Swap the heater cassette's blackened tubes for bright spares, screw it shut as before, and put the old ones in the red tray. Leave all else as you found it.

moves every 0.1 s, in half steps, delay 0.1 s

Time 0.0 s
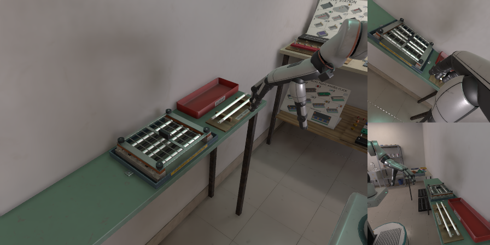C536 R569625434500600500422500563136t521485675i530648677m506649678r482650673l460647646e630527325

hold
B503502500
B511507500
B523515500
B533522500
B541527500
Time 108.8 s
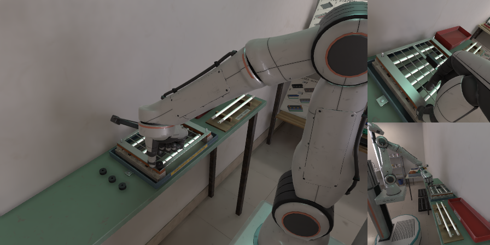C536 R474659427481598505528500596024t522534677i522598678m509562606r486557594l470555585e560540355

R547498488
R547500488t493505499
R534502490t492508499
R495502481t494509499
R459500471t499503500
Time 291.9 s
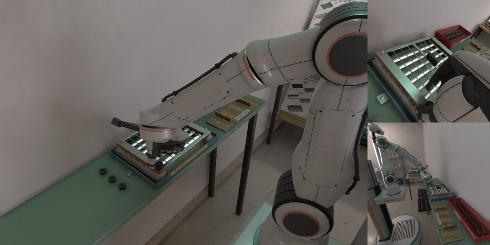C536 R475660424480598506529500596022t524537676i522598678m509562605r486557594l470556585e561540355

R555498514t497498500
R527500525
R492500518t499499500
R467500513
R457500514t504502500
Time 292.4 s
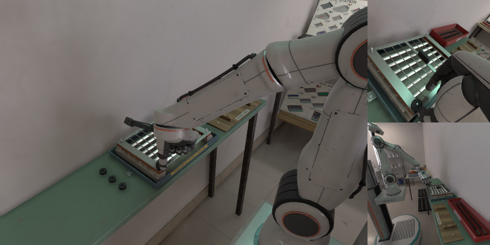C536 R481660426480598506528500596027t516532677i522598678m509562605r486557594l470556585e567540352

R457502514t508506500
R465502508t509511500
R494500478t506512499
R525498454t501505499
R549498476t498499500
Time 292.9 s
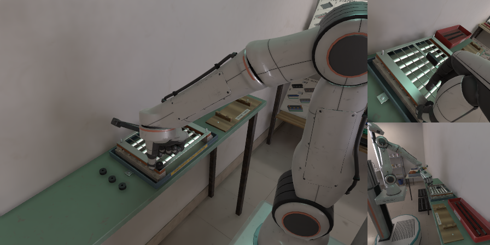C536 R475660424480598506529500596021t524537677i522598678m509562605r486557594l470556585e561540355

R556498512
R529500526t498497500
R492500518
R467500513
R457500514
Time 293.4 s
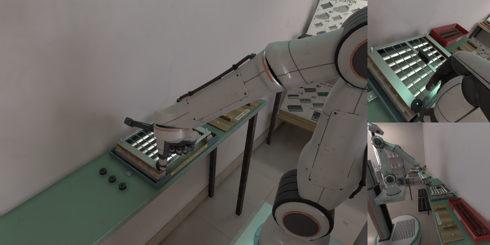C536 R481660425480598506528500596027t516532676i522598678m509562605r486557594l470556585e567540352

R457500514t508505500
R465500508t509510500
R496500479t506511499
R525500454t501504500
R548498477t499500500
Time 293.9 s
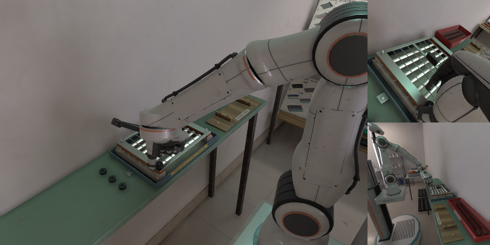C536 R475660424480598506529500596022t524537676i522598678m509562605r486557594l470556585e561540355

R555498514t498498500
R529500526t498498500
R490500517
R465500512
R457500514
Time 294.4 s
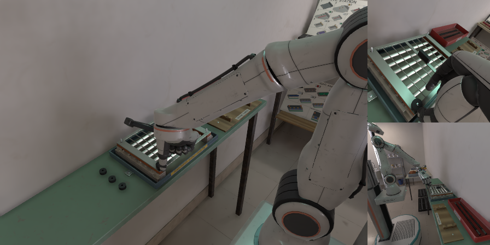C536 R481660425479598506528500596027t516531677i522598678m509562605r486557594l470556585e567540352

R459500515t507506500
R467500509t509511500
R496500479t506512499
R525500454t502505499
R549496476t498499500
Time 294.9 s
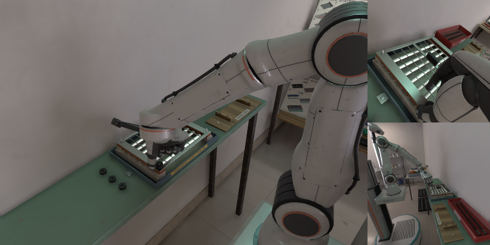C536 R475660424480598506529500596021t524537677i522598678m509562605r486557594l470556585e560540355

R555498514
R527500525t498497500
R490500517
R467500513
R457500514
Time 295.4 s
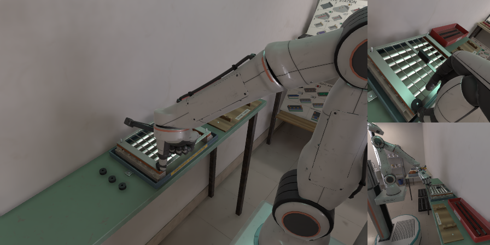C536 R481660425480598506528500596027t516532676i522598678m509562605r486557594l470556585e567540352

R457500514t508506500
R465500508t510510500
R493498480t507512499
R518500453t501504500
R521498461t498499500
